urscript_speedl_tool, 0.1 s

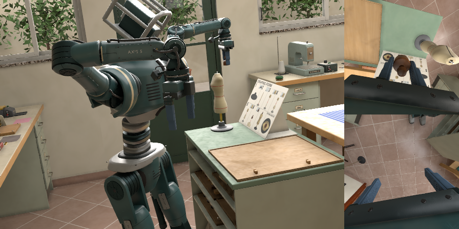R -3 298 1144, 0 100 0, 47 0 88, 110. L 270 281 2228, 0 100 1, -18 -1 98, 38. Base. Camera 714, -3 24 97, 99 11 0

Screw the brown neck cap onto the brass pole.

speedl(in_tool([0.000, 0.000, 0.000, 0.00, 0.00, 0.00]), a=5) # right
rq_move(0) # right
speedl(in_tool([0.000, 0.000, 0.000, 0.00, 0.00, 0.00]), a=5) # left
rq_move(255) # left
set_base([-0.125, 0.149, 0.00])
